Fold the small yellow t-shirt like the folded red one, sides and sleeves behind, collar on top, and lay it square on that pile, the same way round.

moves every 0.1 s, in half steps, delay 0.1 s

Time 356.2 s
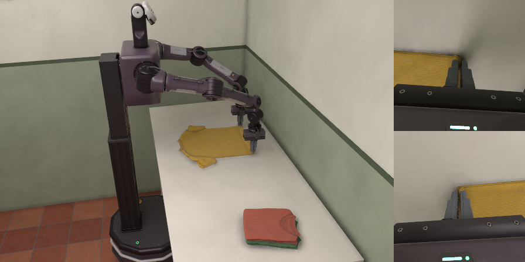C530 R569771665500600500401500487003e511663633 L559771740500600500599500513004e494662755

R498500499 Le500522479
hold
R496498499
R496498499
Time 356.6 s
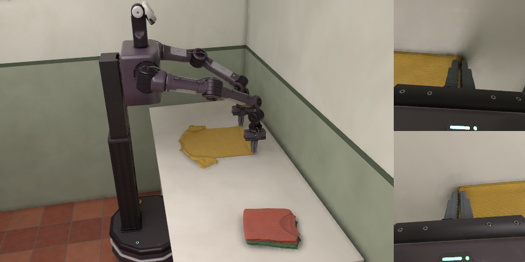C530 R570771665500600500401500487003e510664635 L560771740500600500599500513004e494665753

hold
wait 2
R494496498
R492496498 L492496499
hold
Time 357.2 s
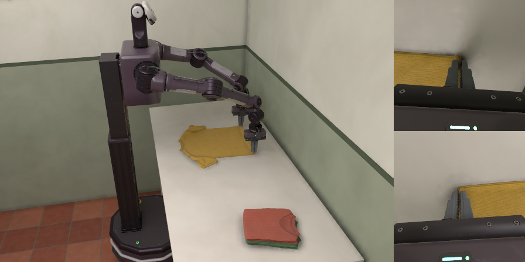C530 R570771665500600500401500487003e510664635 L559771740500600500599500513004e494665753

hold
hold
R496498499500500500511 L497498501500500500510
R498498499500500500519 L499498502500500500518
R503498499 L500498500
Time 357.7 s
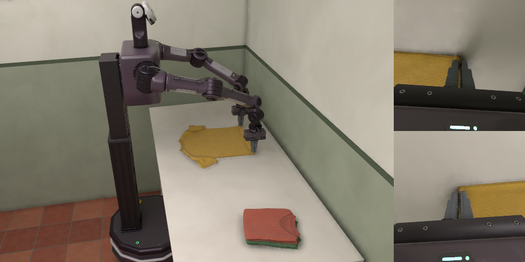C530 R570771665500600500401500487003e510664634 L559771740500600500599500513004e494665753

R504498499500500500527 L502498501500500500526
R504498501 L504498501
R504498499500500500518 L504498501500500500513
R504496499 L504496501
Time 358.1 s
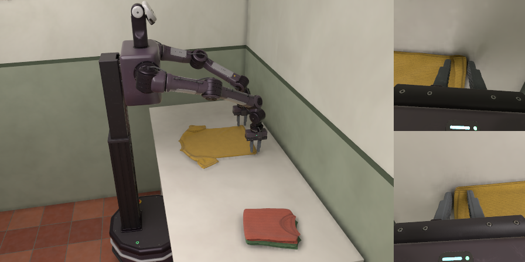C530 R572771665500600500401500487030e510665638 L561771740500600500599500513030e494666750

R503494499500500500506 L503494503500500500506
R500492500 L502492501
R499490497 L498492499
L494492500
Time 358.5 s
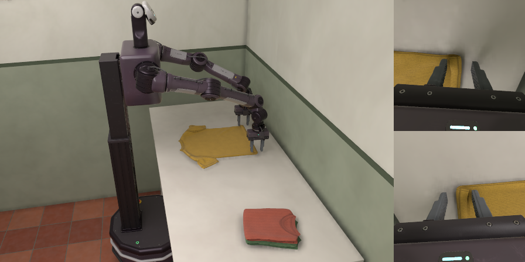C530 R574771666500600500401500486044e508667642 L564771740500600499599501513044e494668744

hold
hold
hold
hold
hold
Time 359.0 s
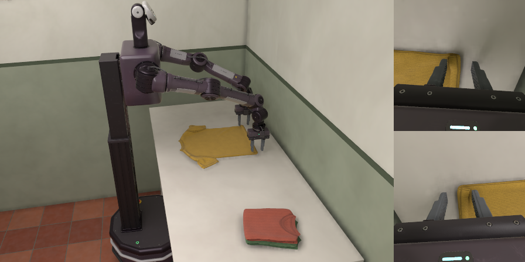C530 R574770666500600500401500486044e508667643 L564770740500600500599500513044e494668744

R490496497 L487496500
R489496496
hold
hold
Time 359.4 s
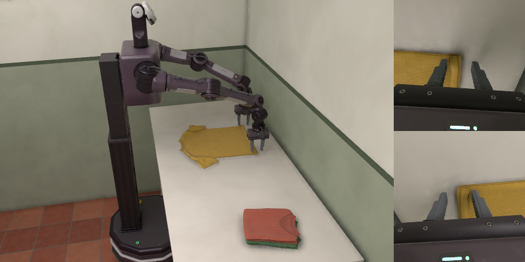C530 R574770666500600500401500487044e509667642 L564770740500600500599500513044e494667746

hold
R489502494499500496500 L487502502501498496500
R489504496501500492500 L487504502502500492500
R489504496502500488500 L489504503502500488500
